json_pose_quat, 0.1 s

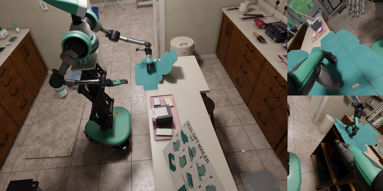R 206 -140 879, 10 9 -99, 69 71 14, 29, tips 56 104 74, 26 141 100, 4 153 102, -18 145 97, -39 123 85. L 491 84 897, 1 -1 -100, 0 100 -1, 63, tips 16 -6 124, 24 -85 125, 7 -84 125, -10 -41 65, -21 -40 58. Base. Camera 452 -1455 2007, -2 73 -68, 100 -5 -8
{"right": {"position": [0.206, -0.140, 0.879], "rotation": [0.029, 0.375, 0.924, 0.062], "gripper": 0.029, "thumb": [0.056, 0.104, 0.074], "index": [0.026, 0.141, 0.100], "middle": [0.004, 0.153, 0.102], "ring": [-0.018, 0.145, 0.097], "little": [-0.039, 0.123, 0.085]}, "left": {"position": [0.491, 0.084, 0.897], "rotation": [0.004, -0.001, 1.000, -0.004], "gripper": 0.063, "thumb": [0.016, -0.006, 0.124], "index": [0.024, -0.085, 0.125], "middle": [0.007, -0.084, 0.125], "ring": [-0.010, -0.041, 0.065], "little": [-0.021, -0.040, 0.058]}, "base": [0.000, 0.000, 0.000]}

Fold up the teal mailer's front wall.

{"right": {"position": [0.207, -0.140, 0.879], "rotation": [0.028, 0.376, 0.924, 0.061], "index": [0.026, 0.142, 0.099], "ring": [-0.017, 0.144, 0.097]}, "left": {"position": [0.476, 0.075, 0.884], "rotation": [0.000, 0.000, 1.000, 0.001], "gripper": 0.061, "thumb": [0.015, -0.009, 0.124], "index": [0.024, -0.085, 0.126], "middle": [0.007, -0.085, 0.125]}, "base": [0.011, 0.009, 0.000]}
